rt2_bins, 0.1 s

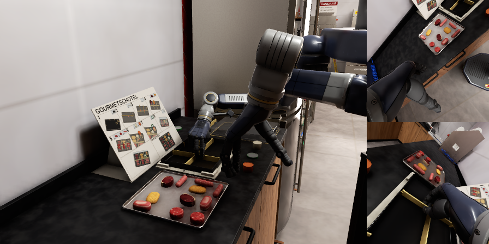R 439 -331 36, 9 12 -99, 48 87 15, 0, tips 15 40 124, 24 53 125, 7 53 126, -10 40 58, -20 38 54. L 380 231 263, -30 22 -93, -76 53 37, 96, tips 15 12 123, 21 -106 124, 4 -106 125, -13 -107 122, -28 -104 102. Base. Camera 567 792 549, -5 -95 -31, -100 6 -3

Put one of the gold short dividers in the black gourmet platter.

0 128 128 128 128 128 128 255 128 128 128 128 128 128 128 128 128 128 128 128 128 128 128 128 128 128 128 128 128 0 128 128 128 128 128 128 128 128 128 128 128 128 128 128 128 128 128 128
